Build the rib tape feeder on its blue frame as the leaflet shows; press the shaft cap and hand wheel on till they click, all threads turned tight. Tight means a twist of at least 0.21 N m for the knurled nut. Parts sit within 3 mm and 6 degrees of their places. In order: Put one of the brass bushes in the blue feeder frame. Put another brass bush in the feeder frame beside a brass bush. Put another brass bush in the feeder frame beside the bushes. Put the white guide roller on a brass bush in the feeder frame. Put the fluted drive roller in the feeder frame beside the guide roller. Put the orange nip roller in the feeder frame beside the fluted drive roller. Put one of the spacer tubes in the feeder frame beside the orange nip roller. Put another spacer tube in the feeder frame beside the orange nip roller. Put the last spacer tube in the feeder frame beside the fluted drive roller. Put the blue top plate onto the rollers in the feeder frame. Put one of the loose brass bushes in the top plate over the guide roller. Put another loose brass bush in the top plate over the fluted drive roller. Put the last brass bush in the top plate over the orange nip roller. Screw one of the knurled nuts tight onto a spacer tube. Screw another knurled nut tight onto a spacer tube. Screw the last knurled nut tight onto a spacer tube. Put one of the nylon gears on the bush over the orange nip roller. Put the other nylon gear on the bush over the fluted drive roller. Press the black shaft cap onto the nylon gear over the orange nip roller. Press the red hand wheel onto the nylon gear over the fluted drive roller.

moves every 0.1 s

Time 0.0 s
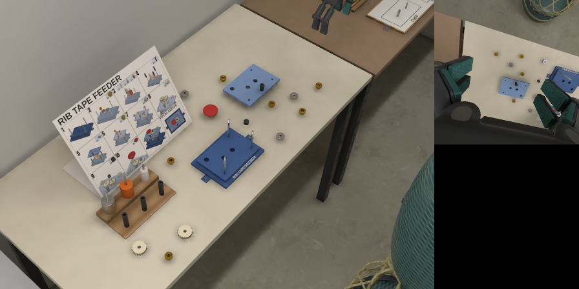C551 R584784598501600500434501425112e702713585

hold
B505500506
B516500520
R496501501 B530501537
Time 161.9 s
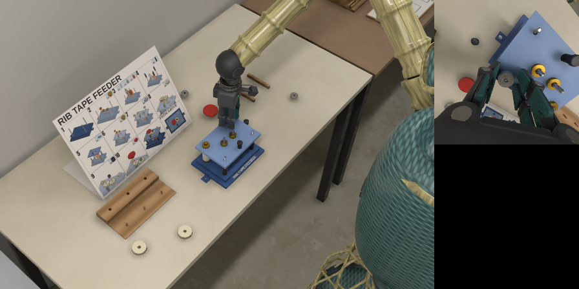C551 R506842550501600500478501402036e596721596

R500501500500446500500e504524522
R500501500500446500500
R500500500500447500500e503522517
R500499500500446500500
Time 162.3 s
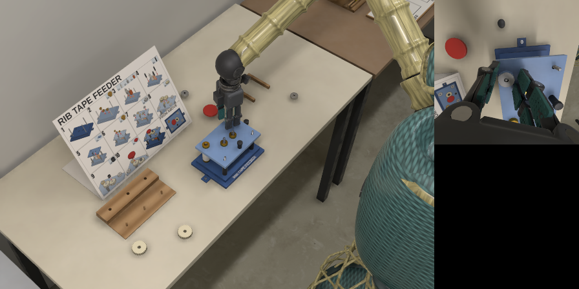C551 R506842550501600501556500417036e597731604

R500500500500446500500e503521515
R500500499500447500500
R500501499500448500500e502519513
R500500499500448501500
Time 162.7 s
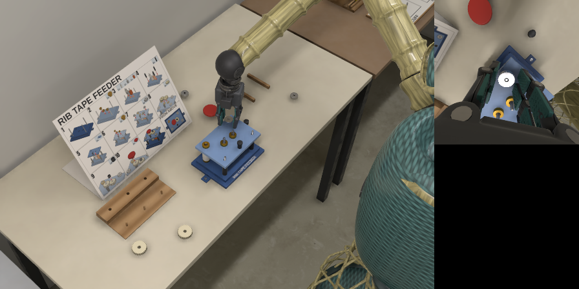C551 R506842550501600501599499483036e598739610

R500500500500448501500e502517510
R500500500500449500500
R500500500500449500500e502516509
R500500499500448500500
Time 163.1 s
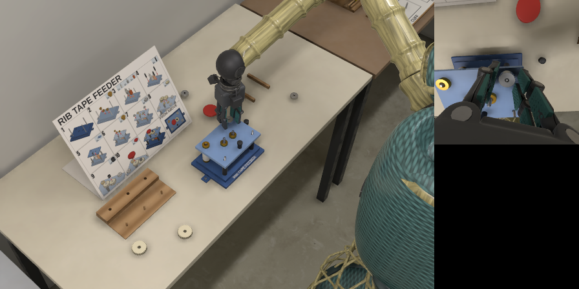C551 R505842550501600501587499550036e599746614

R501500500500449500500e501515507
R500500500500449500500
R500500500500448500500e501515507
R500500499500460500500
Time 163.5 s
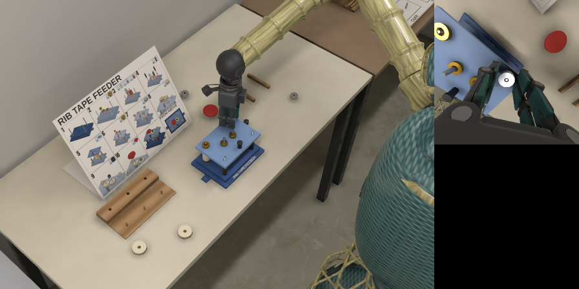C551 R506842550501600500519499598036e599752617

R500500499500481500500
R500500500500495500500
hold
hold
R500500500500501500478
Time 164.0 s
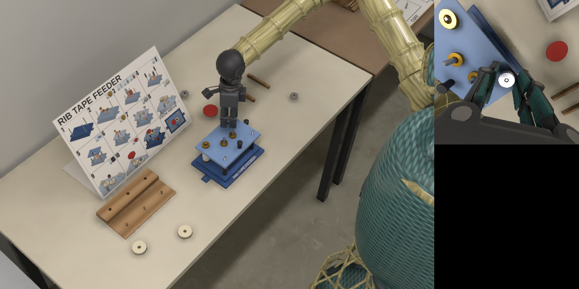C551 R506842550501600500510500600036e599753618

hold
hold
hold
R501500499500512500500
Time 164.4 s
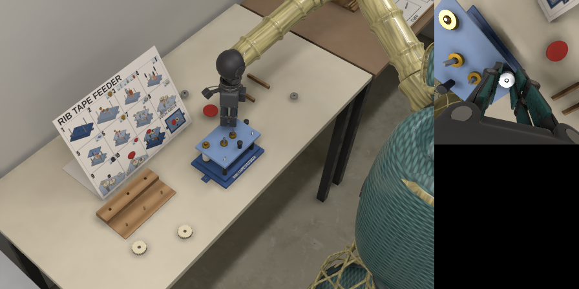C551 R505842550501600500510500599025e599753618

R500500499500533500500e500493497
R500500499500547500500
R500500499500552500500e499487494
R500500499500553500500
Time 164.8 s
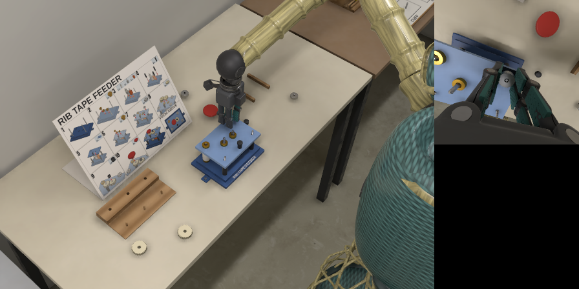C551 R505842550500600501559499581025e599749616

R500500499500552500500e498487493
R500500499500552500500
R500500499500553500500e499485492
R500500499500552500500
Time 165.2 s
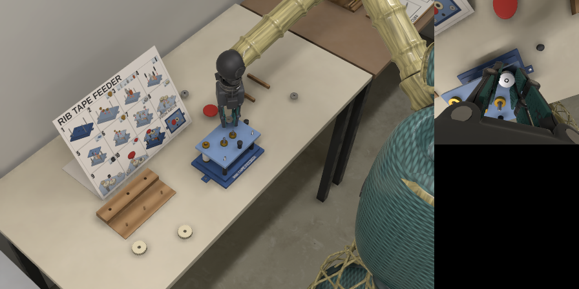C551 R506842550500600501600500505025e598742612

R500500499500553500500e498484490
R500500499500553500500
R500500499500552500500e497483488
R500500499500552499500
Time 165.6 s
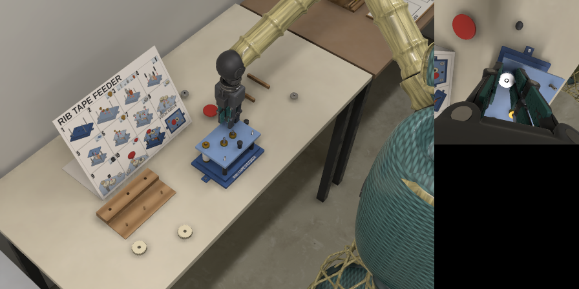C551 R506842550501600501573500432025e598735607

R500500499500552500500e497481486
R500500499500553500500
R500500499500553500500e497479483
R500500499499553500500
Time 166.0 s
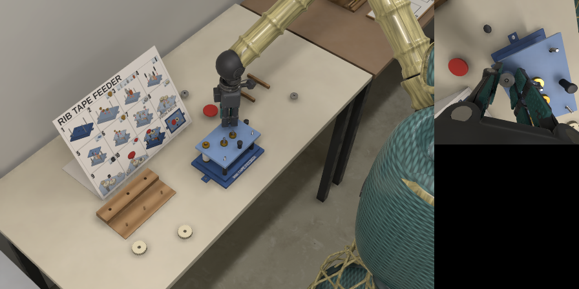C551 R506842550501600501502501400025e596726600

R500500499499552500500e496479480
R500500499500553500500e495478478
R500500498500553500500
R500500498500552500500e494476472
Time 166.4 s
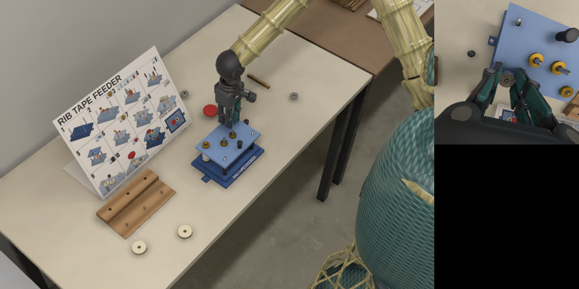C551 R506842550501600500430501429025e594715590

R500500498500552500500
R500500498500553500500e492477467
R500500498500552500500
R500500498500552500500e490478462
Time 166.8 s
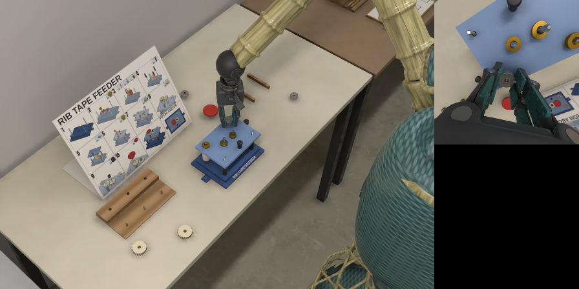C551 R506842550501600500400501491025e591705576

R500500498500552500500
R500500498500541500500e491485467
R500500498500520500500
hold
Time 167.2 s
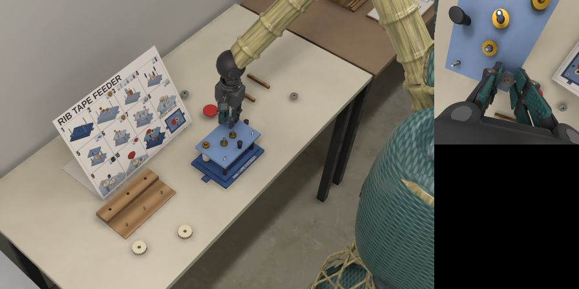C551 R506842550500600500416500553025e588699564

hold
R500500498500496500511
R500500498500491500500
R500500499500484500500
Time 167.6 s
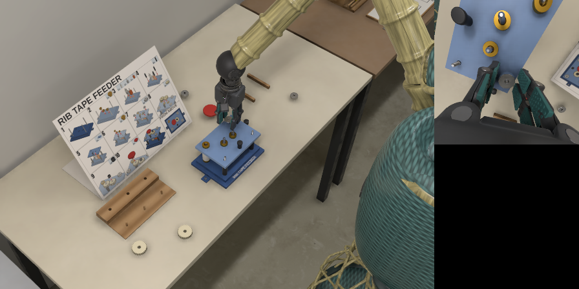C551 R506842549500600500413500550036e588699565

R500500500500476500500e505510520
R500500500500463500500
R500500500500451500500e509521538
R500500500500447500500
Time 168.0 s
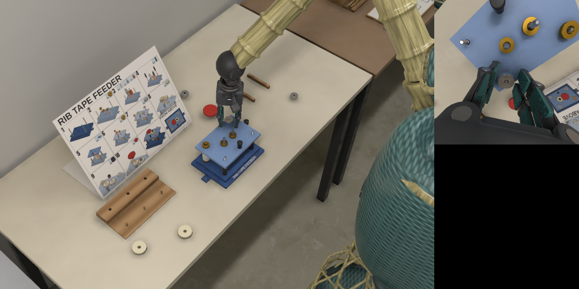C551 R506842549501600500400501508036e591706577

R500500501500447500500e508525537
R500500500500446500500e508527536
R500500500500446500500e507527532
R500500500500446500500
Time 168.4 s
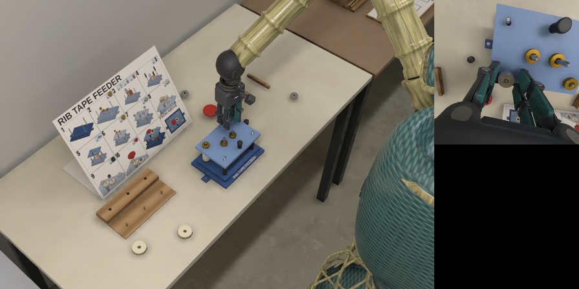C551 R506842550501600500433501425036e595717592

R500500499500446500500e505525525
R500500499500446500500
R500500500500445500500e504524521
R499500500500446500500
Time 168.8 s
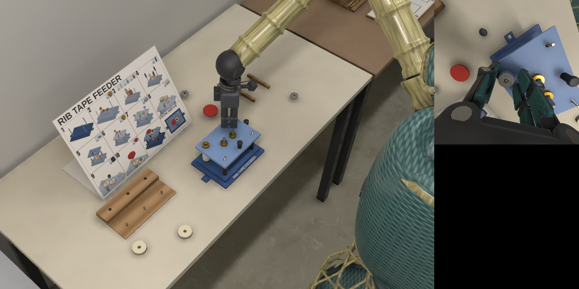C551 R506842550501600501510501401036e597727602

R500501500500446500500e503523518
R500500499500446500500
R500500500500446500500e503521515
R500500499500446500500
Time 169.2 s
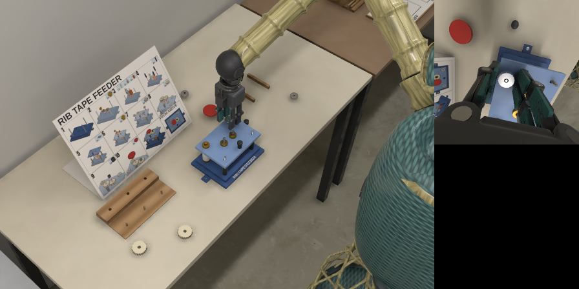C551 R506842550501600501573500432036e598736608

R500500500500448500500e503518512
R500500500500448500500
R500501499500448500500e502517510
R500500499500448500500
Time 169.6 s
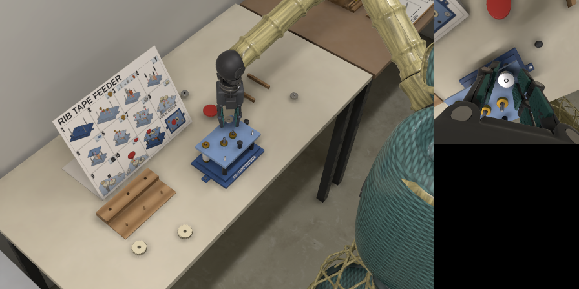C551 R506842550501600501599499515036e598744613

R500500500500449500500e502516509
R500499500500448500500
R500501500500448500500e502515508
R500500499500449500500
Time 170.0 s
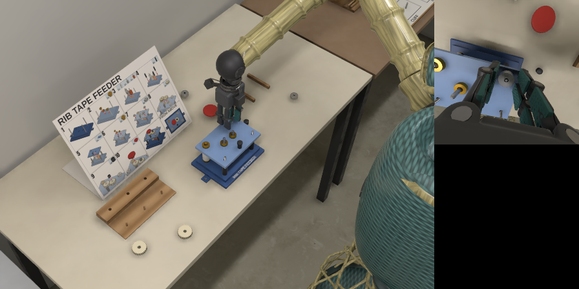C551 R506842550501600501559499581036e599750616

R500500499500449500500e501514506
R500500499500460500500
R500500500500481500500
R500500500500495500500
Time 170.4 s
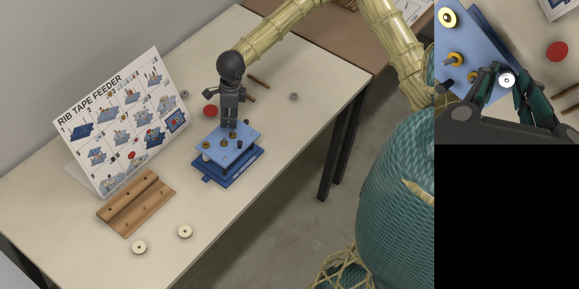C551 R506842550501600501508499600036e599754618

hold
hold
R500499500500501500478
hold
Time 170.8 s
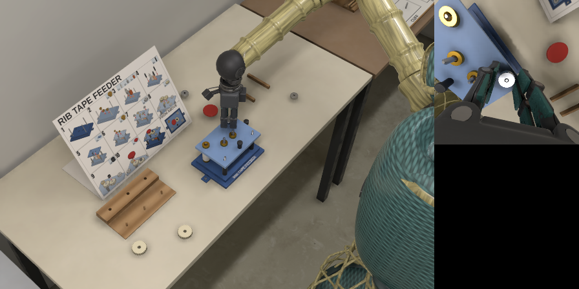C551 R506842550501600501507499600034e599754618

hold
hold
R500500500500511500500
R500500500500531500500e500494498
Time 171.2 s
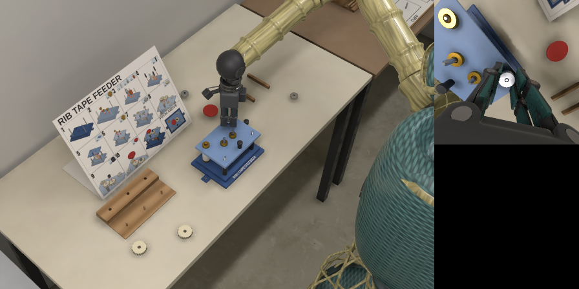C551 R506842550501600501510499600025e599753618

R500500500500546500500
R500500500500551500500e499488495
R500500500500551500500
R500500500500552500500e499487493
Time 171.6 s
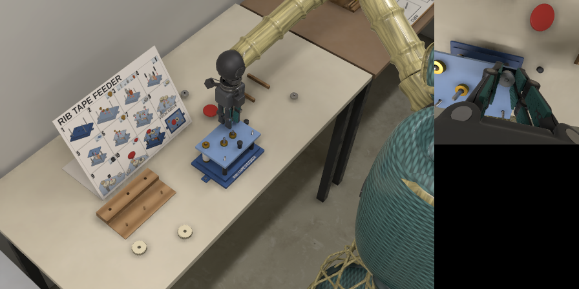C551 R506842550501600501576499565025e599748615

R500500500500553500500
R500500500500553500500e499485492
R500500500500553500500
R500500500500553500500e498484491
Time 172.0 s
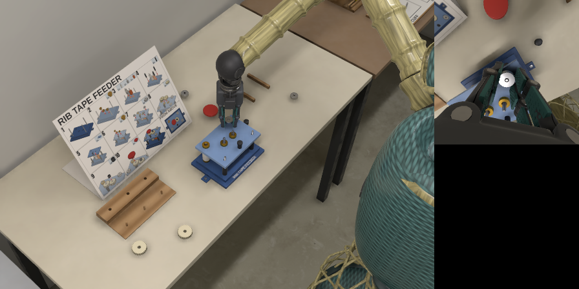C551 R505842550501600501599499490025e598741612

R501500500500553500500
R501500500500553500500e498483489
R501500500500553499500
R501500499500553499500e497482486
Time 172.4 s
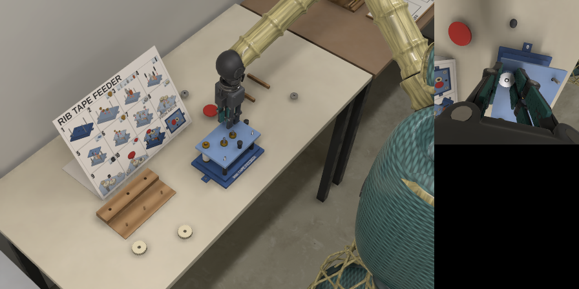C551 R505842550501600501562500422025e597734607

R501500499500553499500
R501500499500553499500e496480484
R501500499500554499500
R501500499500553499500e496478480
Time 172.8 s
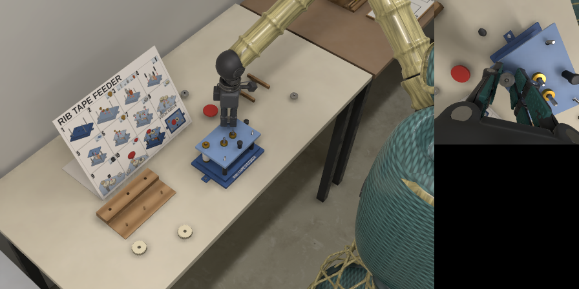C551 R505842550501600501486501401025e596725600

R501500499500553499500
R501500498500553500500e495477476
R501500498500553500500
R501500498500553500500e493476471
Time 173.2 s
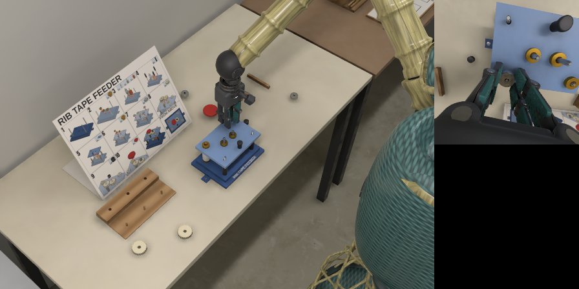C551 R505842550501600500419501441025e594715589

R501500498500553500500
R500500498500553500500e491477466
R500500498500545500500
R500500498500524500500
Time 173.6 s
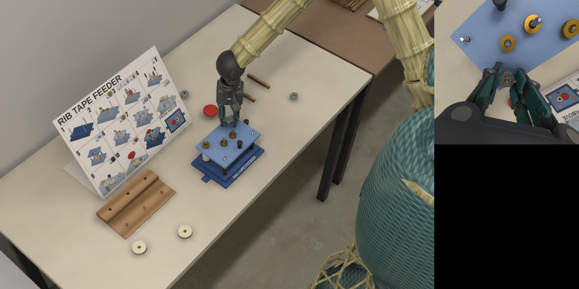C551 R506842550501600500400501506025e591705576

hold
hold
R500500498500496500511
R500500498500491500500
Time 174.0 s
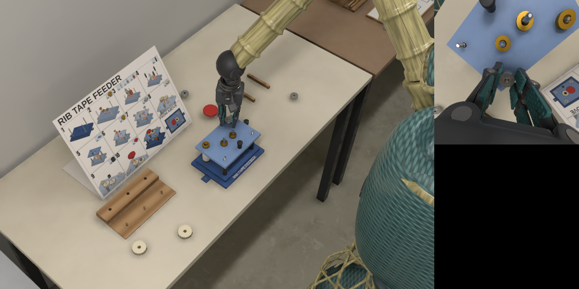C551 R506842550501600500402500518025e591704575

R500500498500484500500
R500500498500476500500e503512518
R500500498500465500500
R500500498500457500500e506521529
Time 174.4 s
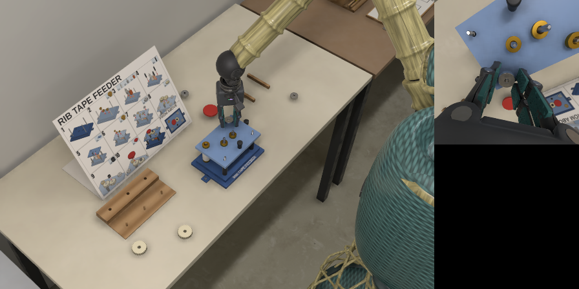C551 R506842550501600501400501491031e592708581

R500500499500453500500
R500501500499454499500e506524528
R500500500500454500500e505524527
R500500500500454500500
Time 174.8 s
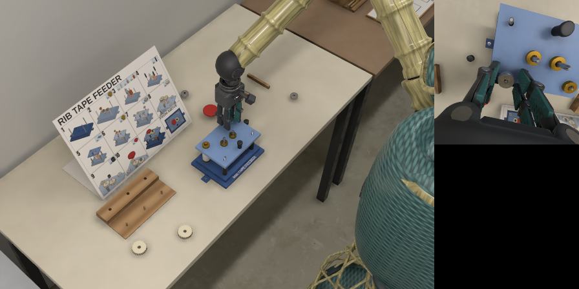C551 R506842550501600500436501423036e595718593

R500500500500454500500e504521520
R500500500500454500500
R500500500500454500500e503521518
R500500499500457500500
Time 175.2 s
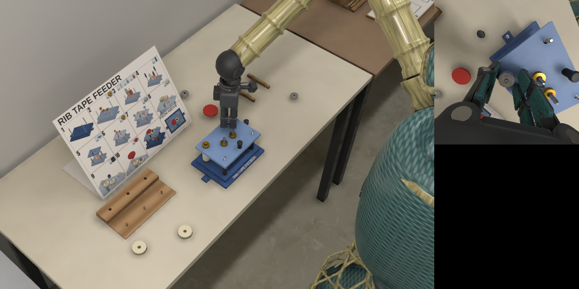C551 R506842550501600501501501400036e596727602

R500501499500473500500
R500500499500491500500
hold
hold
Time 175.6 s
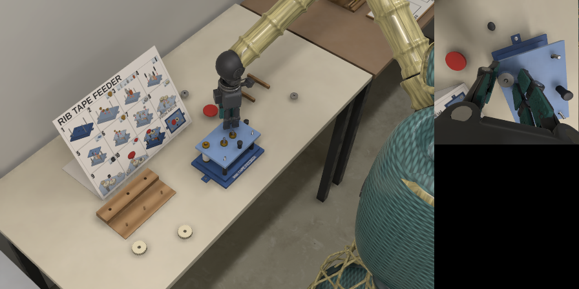C551 R506842550501600501525500403036e597730604

R500500500500500500478
hold
hold
hold
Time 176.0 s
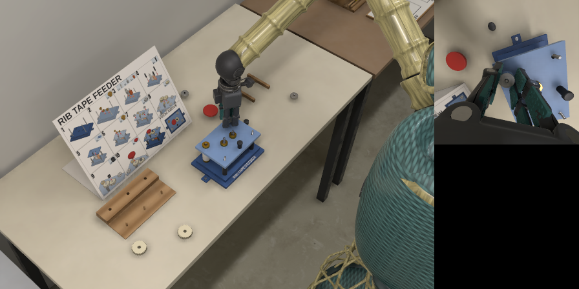C551 R506842550501600501525500403025e597730604

R500500499500502500500
R500500499500514500500e500497497
R500500499500527500500
R500500499500532500500e498488490
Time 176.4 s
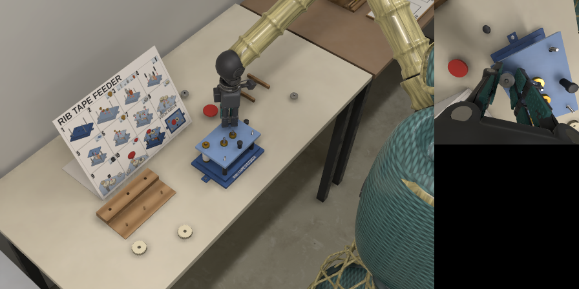C551 R506842550501600501504501400024e596728602

R500500499500533500500
R500500499500537500500e497485486
R500500499500539500500
R500500499500535500500e497485485
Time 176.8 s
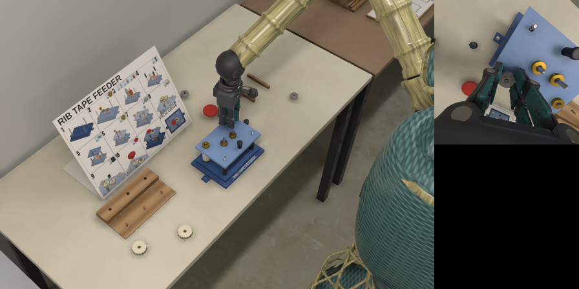C551 R506842550501600500452501412024e595721596

R500500499500529500500
R500500499500523500500
R500500499500518500500e498492492
R500500499500512500500
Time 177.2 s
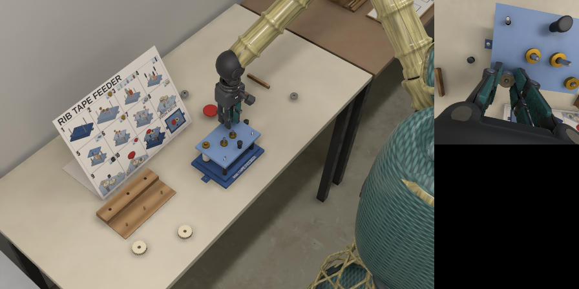C551 R506842550501600500423501436024e594716591

R500500499500508500500
hold
hold
R500500499500512500500
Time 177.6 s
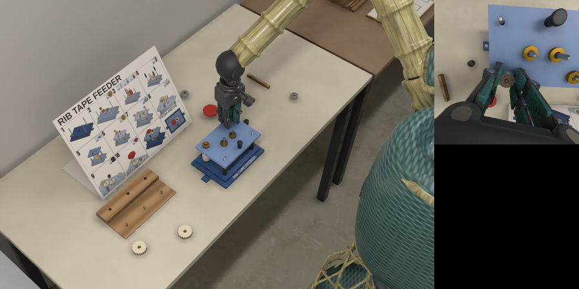C551 R506842550501600500419501442024e594715590

R500500499500522500500e497491489
R500500499500516500500
hold
hold
